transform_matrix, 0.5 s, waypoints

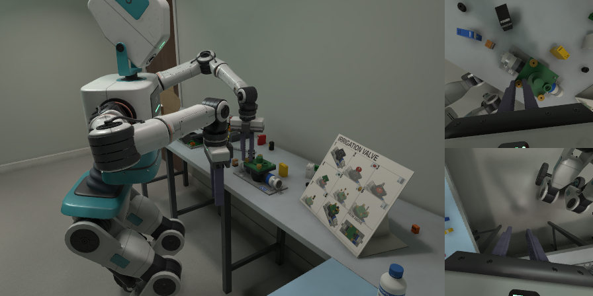R 345 -310 147, 0 0 -100, -17 99 0, 39. L 481 79 101, 0 0 -100, 95 -31 0, 19. Base. Camera 324 -1125 616, 4 93 -36, 100 -5 -2
right matrix: -0.986 -0.169 0.003 0.345 -0.169 0.986 0.000 -0.310 -0.003 -0.001 -1.000 0.147; gripper: 0.039
left matrix: 0.308 0.952 0.004 0.481 0.952 -0.308 0.001 0.079 0.002 0.004 -1.000 0.101; gripper: 0.019
base: 0.000 0.000 0.000

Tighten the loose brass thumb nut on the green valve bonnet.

right matrix: -0.986 -0.168 0.004 0.345 -0.168 0.986 0.000 -0.310 -0.003 -0.001 -1.000 0.147
left matrix: 0.985 0.170 0.000 0.480 0.170 -0.985 0.001 0.079 0.000 -0.001 -1.000 0.101; gripper: 0.014
